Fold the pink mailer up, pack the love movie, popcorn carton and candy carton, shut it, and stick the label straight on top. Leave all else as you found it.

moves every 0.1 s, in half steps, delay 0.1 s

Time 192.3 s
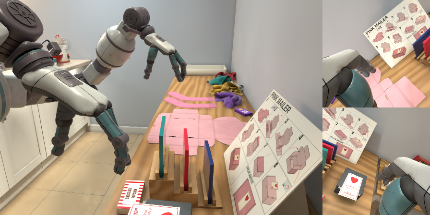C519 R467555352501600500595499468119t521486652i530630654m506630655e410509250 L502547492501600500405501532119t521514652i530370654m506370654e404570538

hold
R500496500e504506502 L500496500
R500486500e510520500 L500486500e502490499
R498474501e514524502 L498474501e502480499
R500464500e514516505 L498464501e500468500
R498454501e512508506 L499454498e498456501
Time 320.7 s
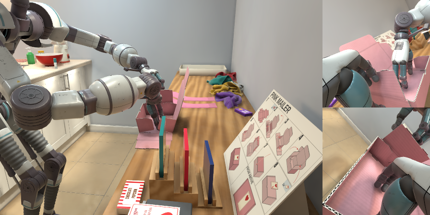C519 R497612530523597501506498600071t520512652i529603654m506603654e397561437 L491586580524586454446551567058t522481653i530403655m506403655e393529707

L508510501502522489500
L510508503502526486500
L512506503502532483500
L514504502503534480500i500499501
L516506501504536482500
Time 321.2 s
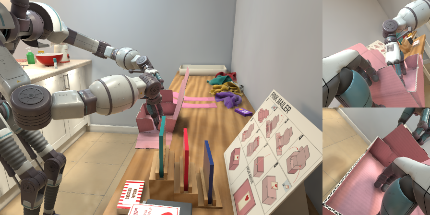C519 R497612530523597501506498600071t520512652i529603654m506603654e397562437 L492587581524583450471555578058t522481653i530402654m506403655e391543703

L517506500504536482500
L519506498505538484500
L521506494506538485500e540522460
L524510482509532488500e549512458
L528516464514522492500e553504457
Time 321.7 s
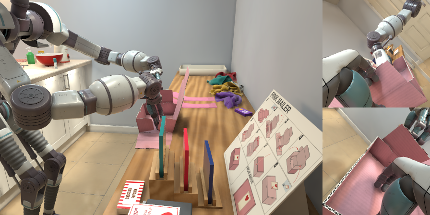C519 R497612531523597501506498600071t520512652i530603654m506603654e397561437 L496587580520582447505553584058t522481653i530403655m506403655e399551693

L529522453518512494500e553500457
L531524449520506490500e549494463
L529532453520504487500i499499500e542496466
L530542460519502486500
L525536473514502489500i499498500
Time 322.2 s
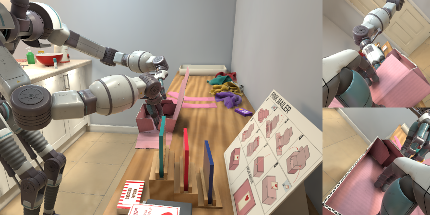C519 R496612531523597501506498600071t520512652i529603654m506603654e398562437 L503594569525587458516539591058t522481653i530403654m506403655e410551684

L513524488
hold
Li501500501
hold
R503516498
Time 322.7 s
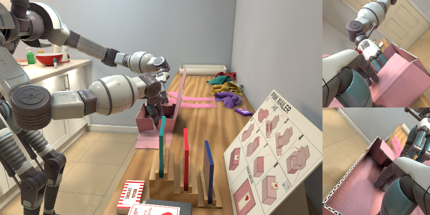C519 R496612531523597501506498600071t520512652i529603654m506603654e397562437 L504595568526588460518536591058t522481653i529402655m506403655e412552682

R503500498 Li501500500
R503482498
R502466499e502484489
R500464500t500499500 Li500501500
R500478503 Li500501500
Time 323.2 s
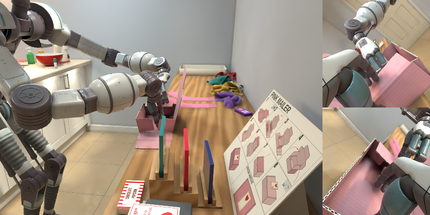C519 R497607530523597502505496600069t521513653i530604655m506603654e398559435 L505596568526588460518536591058t522481653i530402655m506403655e412552682

L500508500i500501500
hold
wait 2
Li500502500
R500502497
R500504497
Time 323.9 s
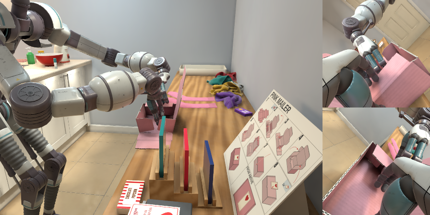C519 R497606530523597503505496600071t521513653i530604655m506603654e398559435 L505596568526588460518536591058t522481653i530402655m506403655e412552682

hold
hold
hold
R494456499t500499500i500501500m500502500
R489412498501502502500t500495500i500505500m500505500
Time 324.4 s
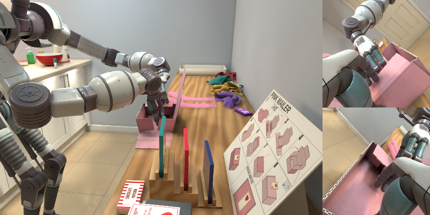C519 R497606530522597503505496600071t521513653i530604655m506603654e398559435 L505596568526588460518536591058t522481653i530402655m506403655e412552682

R488400487506512505500t500492500i500508500m500508500 Li501502500
R488428474513522510500t500490500i500510500m500510500
R493458465516528515500t500489500i500510500m500510500e473490465
R497476462518532517500t500489500i500510500m500511500
R498490461518532517500t501491501i500509500m500511500
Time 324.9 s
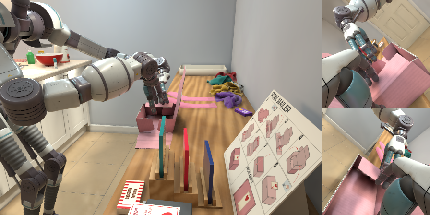C519 R493587525516598508522488597097t521499653i530617655m506617654e394554426 L505596568526588460518536592058t522481653i530403655m506403655e412552682

R498496461519532516500t500490499i500507500m500511500 Li500502500
R498498461519532516500t500492499i500504500m500508500
R498500461519534516500i500505499
R498500461518532517500
R498502461518532517500
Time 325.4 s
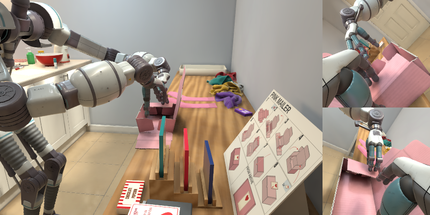C519 R492586516506597521551478583119t521487652i530628654m506630655e384556420 L505596568526588460518536592058t522481653i530402655m506403655e412552682

R497502462516532515500
R497502462518534514500
R498500464518532514500e462500473
R498504464518532517500
R499502466518532517500
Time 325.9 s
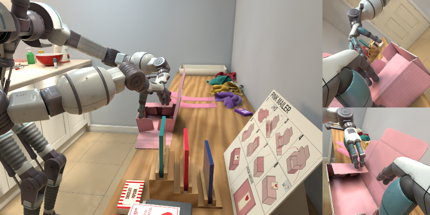C519 R491585507501593536575476561119t521486652i530629654m506630655e375557413 L505596568526588460518536592058t522481653i530403655m506403655e412552682

R497504470519532516500
R496506475518532514500
R497510480516532515500
R499510486516532515500
R500514490518534517500
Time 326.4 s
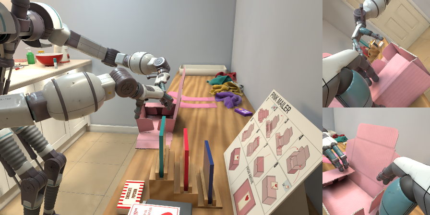C519 R491586501500587550592481533119t521486652i530629654m506630655e367558410 L505596568526588460518536592058t522481653i530403655m506403655e412552682

R498516494519534516500
R499516496518530514500
R499510498510518507500
R501504502502508503500
hold
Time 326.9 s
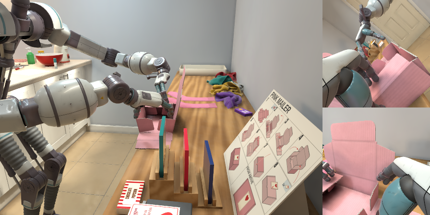C519 R491589500504579561599488508119t521486652i530629654m506630655e362562409 L505596568526588460518536592058t522481653i530403655m506403655e412552682

hold
hold
hold
hold
hold
hold
hold
Li500503500
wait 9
Li501502499
hold
hold
R500500500
hold
Li500503501
hold
hold
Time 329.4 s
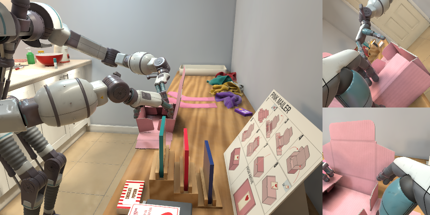C519 R491589500505580560599489508119t521486652i530629654m506630655e362562410 L505596568526588460518536592058t522481653i530403655m506403655e412552682

hold
Li500502500
hold
hold
hold
hold
hold
Li500502499
hold
hold
hold
hold
hold
hold
Li501502501
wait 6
Rt500498500i500504499
Rt500491497i500513494m500507497 Li500502499
Rt499482490i500522486m500515490
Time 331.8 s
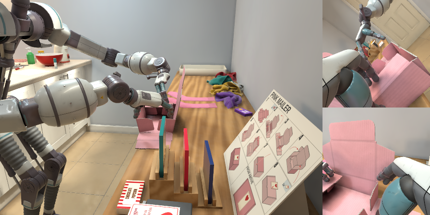C519 R491589500505580560599489508119t521483651i530634652m506632654e362562410 L505596568526588460518536592058t522481653i530403655m506403655e412552682

Rt500476483i500525480m500523483
Rt501479482i500519483m500523482
Rt500488488i500510490m500514488 Li500502500
hold
Rm500503496
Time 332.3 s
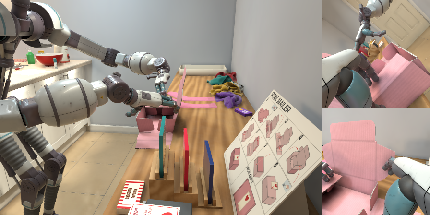C519 R491589500505580560599489508119t521456630i530660631m505659633e362562410 L505596568526588460518536592058t522481653i530403654m506403655e412552682

Ri500499501m500501499
R500512500t500504503i500495505m500496505
R499528498t500507507i500492508m500492509
R500538503t500510510i500490509m500489510 Li500502501
R500532510t501511509i500489509m500489509
R502524519t501511507i500489508m500489508
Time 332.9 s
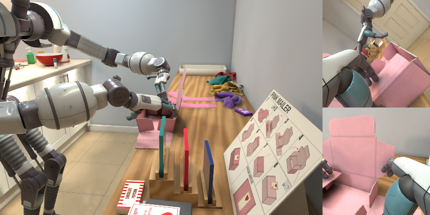C519 R491594500504580560599489508119t521464639i530650640m506650642e361564411 L505596568526588460518536592058t522481653i530403655m506403655e412552682

R503518523t500509505i500489507m500489507
R502514526i500489507m500489507
R503510528t500503502i500495503m500495503e511506512
R501512522t500502502i500495503m500496503 Li500501499
R501514512t500505503m500498501
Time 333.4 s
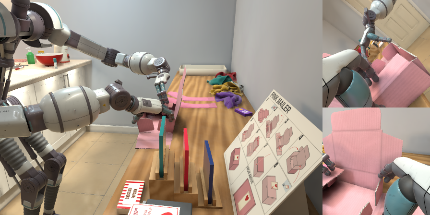C519 R491598506504580560599489508119t521476646i530636650m506636652e363566414 L505596568526588460518536592058t522481653i530403655m506403655e412552682

R498518504i501500500m500499500
R496514501501502502500t500506501i500495502m500497500 Li501502500
R490512503500504503500t500510502i499490503m500495501
R484508505500506503500t500514503i499487504m500493501
R479508509499508506500t500513503i498488503m501494501
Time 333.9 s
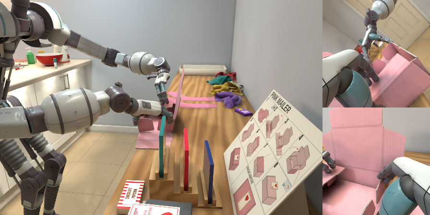C519 R490601507506580560599489506119t521487650i531630653m505631653e361568414 L505596568526588460518536592057t522481653i530404654m506403655e412552682

R480508513499512506500t500511503m501496501 Li500499500
R485506516501518504500t500489499i499510497m501506500
R492506519500524503500t500486498i498513496m502507499
R494504522500526503500t501485497i498513496m502507499
R499502521500528503500t502492498i498508497 Li500499501
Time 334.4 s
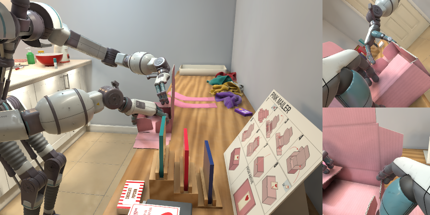C519 R486602510513580559599491490119t520484651i531633652m505635652e357575418 L505596568526588460518536592058t522481653i530404654m506403655e412552682

R500502523501528502500t501497499i497504498m502501500
R503502523500528500500i497502499m502499501e495546546
R504502525498528501500t501501500i497500499m502498501
R504502525498528501500t500502501m502496501
R505502526501528502500t500503501i497499500
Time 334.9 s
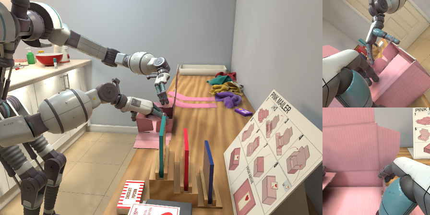C519 R487601515527580554594491466119t521479649i530637650m505638652e355587431 L505597568526588461518536592058t522481653i530402655m506403655e412552682

R505502526500528500500t500504501i497499500m502495501
R506502521500522500500i497498501m503495501 Li500500499
Rt501502500m503494501
Ri497499500m503494501
Ri497499500
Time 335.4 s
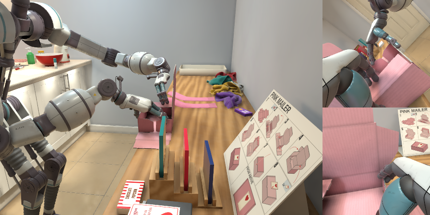C519 R488602520536580548587491451119t521482650i530634651m505636652e355594440 L505597568526588461517536592058t522481653i530402654m506403655e412551682

Rm503494501
hold
L500502500498500501500t500496500i500503501m500504500
L500502500496502501500t500493500i500507501m500507500
Rm503494501 L500502500494504499500t500490500i500510500m500510500
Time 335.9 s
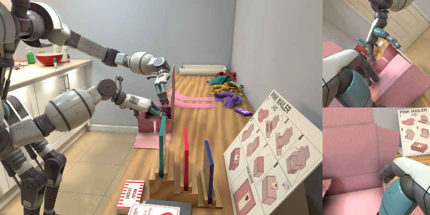C519 R488602520536580548587491451119t521483650i530633652m505635652e355594440 L505597568526588460517537591055t522479653i529403655m506405655e411552682

L501502502494504499500t500489500i500512500m500511500
L500504503496502501500t500491500i500507500m500505500
Ri497502499 L500504503496502501500t500503500i500507500m500505500
L500502503493504500500t500500499i501504499m500501500
Rm504494501 L501502502493504500500t501495498i500507498m500502499
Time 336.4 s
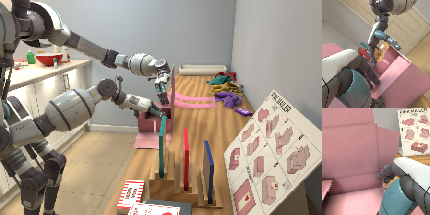C519 R488602520536580548587491451119t521483650i530632652m505634652e355594440 L505597568525586455520541589036t521471654i529413655m506417655e410555681

L502504503496504501500t500491498i500507498m500502499
Rt501500501 L502504503496504501500t500494499i500505499
Ri497503499 L501504502494502499500
L501504502494502499500
Ri497503498 L500510500503500500500t500497500
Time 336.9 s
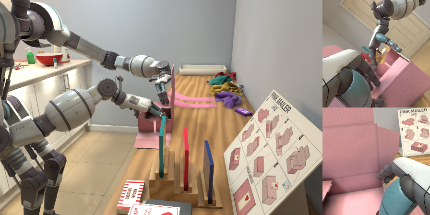C519 R488602520536580548587491451119t522482650i530632652m506634652e356594440 L505597569523583449522546586029t522467652i529416654m506419654e410557680

Ri497503498 L501518494517496500500
L500524490528492497500
Rt500501500i497504498 L500526487531490494500t501497500i500504500m500501500e520462507
L500530487531490494500i500502500
Rt500501499 L500532490530490493500
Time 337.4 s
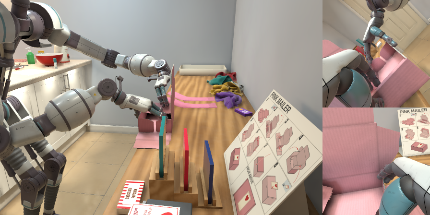C519 R488602520536580548587491451119t522483650i530633651m506635652e356594440 L505601568527590466518530594026t521466653i530419654m506419654e413550681

Rm504493501 L500534490525492493500t501496499i500501500
L500534493521492494500t501494499i500503500m500501500
Ri498504498m502496501 L501532494518494497500t501493499i500504499m500502500
Rt500505502i499500500m501496501 L499530496513496498500t501492499i500505499
Rt500512504i499495502m500495501 L501522494509498498500t501492499i500505499m500502500
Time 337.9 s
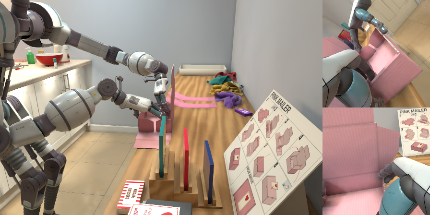C519 R488602520536580548587491451119t522483649i530633651m505635652e355594440 L505609568533593486512511599023t521464653i529420654m506421654e416547680

Rt500517504i499491503m501493501 Lt502493499i500503500
Rt500514503i499493502 Lt502496499i500502500m500500501
Rt501509503i499495502m501492503 Lt502497499i500501500m500499500
Rt501507503i499493503m501489502 Lt502499500i501500500
Ri499495502 L500506500498500501500t502491498i500504499m500502499
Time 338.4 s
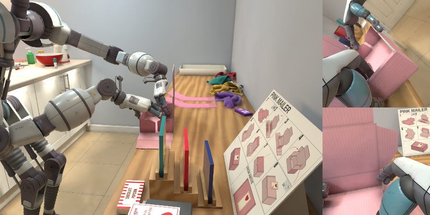C519 R488601520535580549587491451115t520492653i530625654m505629654e356594440 L505610567534593488512508599024t521465653i529420654m506421654e417547679

Rt501506501m501493500 L504502502t502485497i500509498m500504499
Rt501504501i499500500 L505500506496502501500t502484496
Rm501497500 L505500506493504500500t502484496i500511497m500505499
Rt501502500i499501499m501498500 L502500509490504500500t502483495i500513496m500506498
L500500507490504500500m500506498
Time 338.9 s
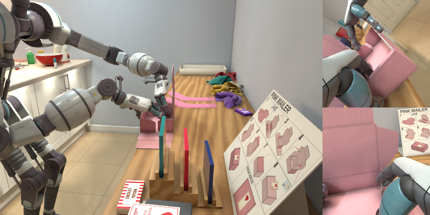C519 R488601520535580549587491451110t521492653i531622656m505624654e356594440 L506610568533593484513512598021t521462652i530420655m506422654e415549680

Rt500502500 L500500507491502502500i500513496
Ri499501500 L502500506491502502500
Rt500501501i499501500 L500500507491504502500m501506498e494504505
L499500506493504500500
hold
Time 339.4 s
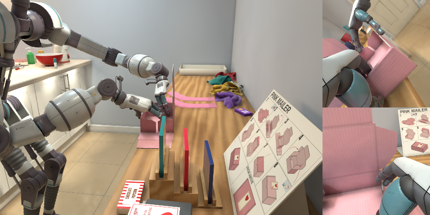C519 R488602520536580548587491451112t522492653i531623655m505624654e356594440 L506610569532592476516520597019t521460652i530420655m506422654e413550681

Ri499501500
hold
hold
R500490500
R502472499t500501500
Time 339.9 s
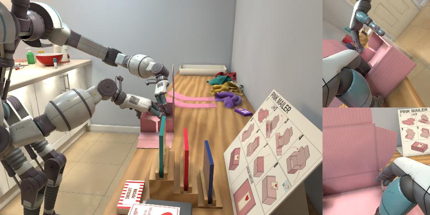C519 R488601520536580548587491451112t521492653i531623655m505624654e356594440 L506610570532592475516520597016t522460652i530422654m506424654e413551681

R503448500e526484491
R501428502e534478489 Lt502485496i499512497m500505498
R500436500 Lt502482495i499513496m500505498
R500466500t500494498i499509497m501510499 Lt502479493i499514496m500505498
Rt500498499i499502499m500503500 Lt502483494
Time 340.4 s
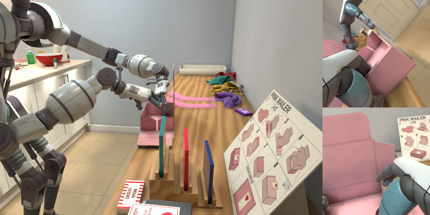C519 R488588520536580549587491451111t521492653i530624655m506623654e361591439 L506610570532592475516521596014t522458652i530423654m506425654e413551681

Rt500496499i500503499m500504500 Lt502489497i500509497m500505498
Rt500495499i500504499m500504500 Lt502489497m500504498
Rt500493498i500506498m500506499
Lt502486496i500510497m500506498
Rm500502499
